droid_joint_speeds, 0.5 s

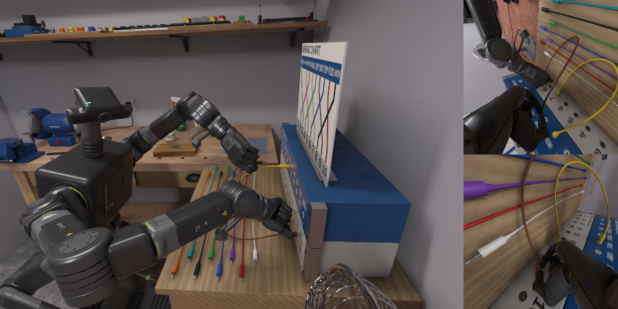R joints 119 40 -101 82 95 -42 -73, 715 -169 40, 80 -16 -58, -3 95 -31, 0, tips 19 36 105, 19 57 108, 7 45 63, -10 43 56, -22 42 50. L joints 136 17 -96 88 80 -62 -27, 622 -14 176, 77 32 -56, -17 94 30, 1, tips 18 -35 107, 19 -56 109, 6 -46 63, -10 -43 55, -22 -42 51. Torso joints 137. Base. Camera 612 -694 513, -9 91 -41, 100 8 -4

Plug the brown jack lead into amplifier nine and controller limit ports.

[0.00, -0.01, 0.01, -0.01, 0.01, 0.00, -0.01, 0.99, 0.000, 0.000, 0.000, 0.000, 0.000, 0.000, 0.000, 0.000, 0.000, 0.000, 0.000, 0.000, 0.000, 0.000, 0.000, 0.00, 0.00, 0.00, 0.00, 0.00, 0.00, 0.00, 1.00, 0.000, 0.000, 0.000, 0.000, 0.000, 0.000, 0.000, 0.000, 0.000, 0.000, 0.000, 0.000, 0.000, 0.000, 0.000, 0.000, 0.000, 0.000, 0.000]
